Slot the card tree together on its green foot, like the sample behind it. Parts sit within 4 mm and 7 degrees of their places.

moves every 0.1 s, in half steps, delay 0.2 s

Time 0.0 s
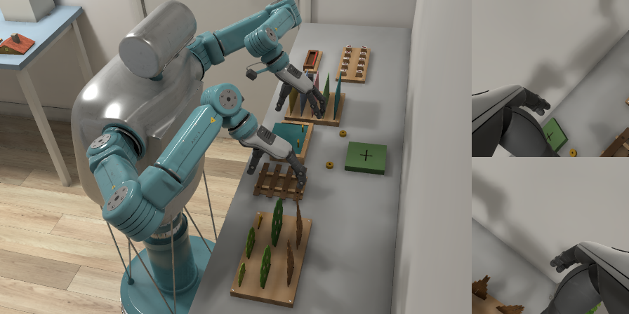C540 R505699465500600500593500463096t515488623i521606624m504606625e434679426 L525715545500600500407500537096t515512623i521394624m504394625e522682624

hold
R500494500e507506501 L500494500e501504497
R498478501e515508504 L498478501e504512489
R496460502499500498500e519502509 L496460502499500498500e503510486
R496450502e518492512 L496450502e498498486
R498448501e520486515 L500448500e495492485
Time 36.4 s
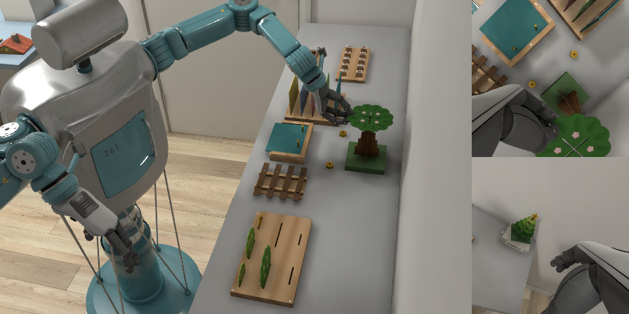C540 R425684407500600500580500440096t515488623i521606624m504606625e346677415 L565730560590537476535407490000t517448619i522438627m504437625e492676622

L505510516
L502514506
L501512502
L500510500
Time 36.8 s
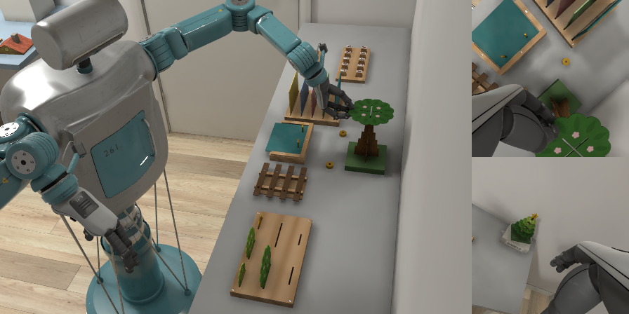C540 R425684407500600500580500440096t515488623i521606624m504606625e346677415 L567731567590536477534407490000t517448619i522438627m504437625e489678627

hold
hold
hold
hold
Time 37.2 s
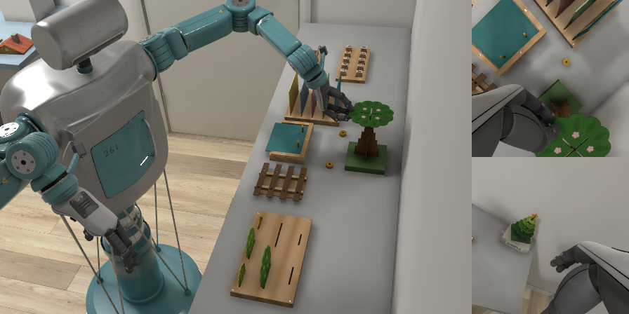C540 R425684407500600500580500440096t515488623i521606624m504606625e346677415 L567733567590536477534407490000t517448619i522438627m504437625e489679627

L500506500
L500516500
L498526501
L500530500
L500524500
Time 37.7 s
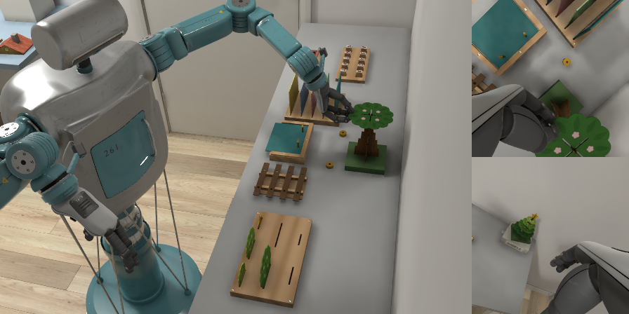C540 R425684407500600500580500440096t515488623i521606624m504606625e346677415 L567735567590536477534407490000t517448619i522438627m504437625e490679627

L499516498
L500510500
L500506500
hold
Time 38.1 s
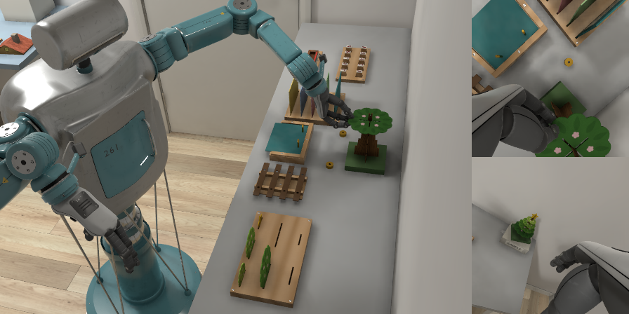C540 R425684407500600500580500440096t515488623i521606624m504606625e346677415 L567740567590536477534407490000t517448619i522438627m504437625e490680626

hold
hold
L500508500
L500516500
L500528500
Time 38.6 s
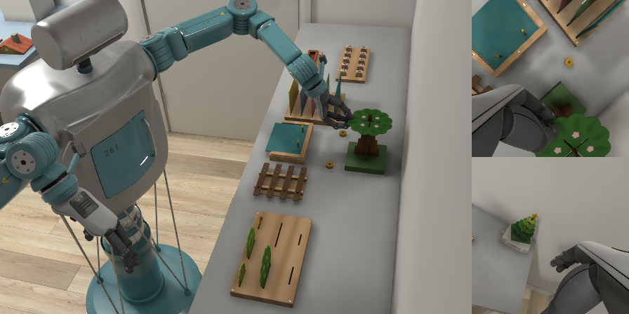C540 R425684407500600500580500440096t515488623i521606624m504606625e346677415 L567740567590536477534407490000t517448619i522438627m504437625e490680626

L500540500
L498552501502500499500
L498560501
L500562500
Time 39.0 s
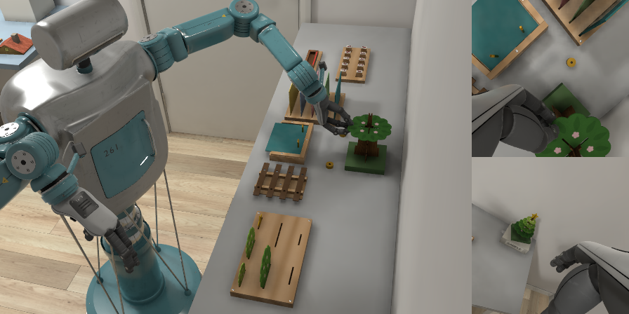C540 R425684407500600500580500440096t515488623i521606624m504606625e346677415 L567747567591536477534407490000t517448619i522438627m504437625e491682625

L500558500
L500548500
L500536500
L500524500
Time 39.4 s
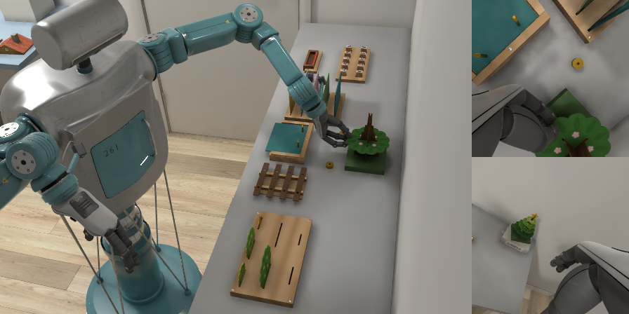C540 R425684407500600500580500440096t515488623i521606624m504606625e346677415 L567760567591535477534407490000t517448619i522438627m504437625e493685621

L500516500
L500508500
hold
hold
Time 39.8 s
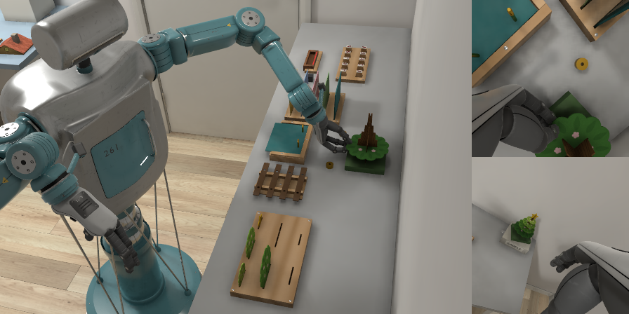C540 R425684407500600500580500440096t515488623i521606624m504606625e346677415 L567765567591535477534407490000t517448619i522438627m504437625e494687619

Lt499505502i500498500m500496500
Lt499509504i500496500m500495500
Lt499512505i500496500
Lt499507503i500498500m500499500
